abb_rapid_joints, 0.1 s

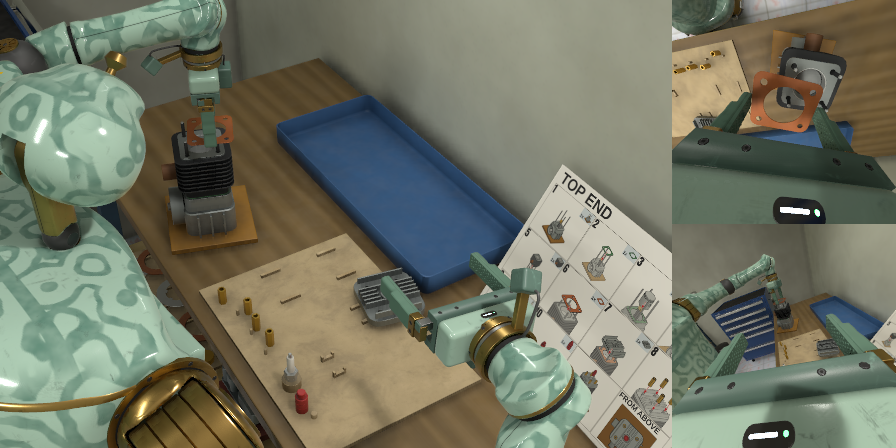R joints 25 51 5 122 -76 73 -57, 423 -199 389, 24 97 -7, 97 -24 -9, 110. L joints 101 64 -85 86 132 -120 31, 509 428 246, -1 -1 -100, 53 85 -1, 86. Torso joints 311. Base. Camera -153 -722 1109, 49 60 -64, 77 -64 -1
T_ROB_R: MoveAbsJ [25.4,50.9,5.4,122.1,-76.5,73.0,-56.7], vmax, fine, tool0;
T_ROB_R: g_MoveTo 110.0;
T_ROB_L: MoveAbsJ [100.6,63.8,-85.2,85.6,132.1,-120.1,31.0], vmax, fine, tool0;
T_ROB_L: g_MoveTo 86.3;
Set_torso [310.7];
Set_base [0.0,0.0,0.0];

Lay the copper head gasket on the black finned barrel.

T_ROB_L: MoveAbsJ [98.9,64.9,-84.7,79.8,129.6,-119.0,28.4], vmax, fine, tool0;
T_ROB_L: g_MoveTo 84.8;
Set_base [-0.3,-0.1,0.0];
